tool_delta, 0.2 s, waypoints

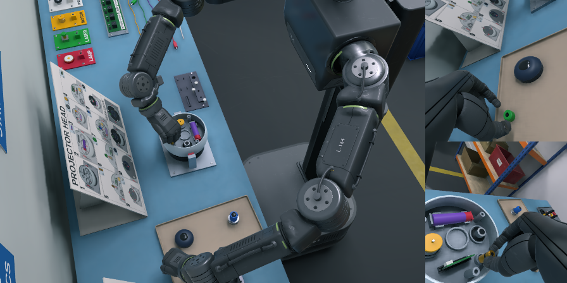R -121 1099 739, -2 100 1, 79 2 -61, 1, tips 13 30 105, 14 49 106, 5 37 56, -8 35 50, -18 34 45. L -85 1164 381, 0 100 0, 79 0 -62, 13, tips 13 -21 104, 13 -57 105, 5 -37 62, -8 -34 55, -18 -33 50. Base. Camera 1202, 0 83 55, 100 0 0

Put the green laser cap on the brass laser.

R499501506498500499499t502507498i500494497m500500500r500500500l500500500 L501497519500500500499t500499500i500501500m500500500r500500499l500500500 B500500500
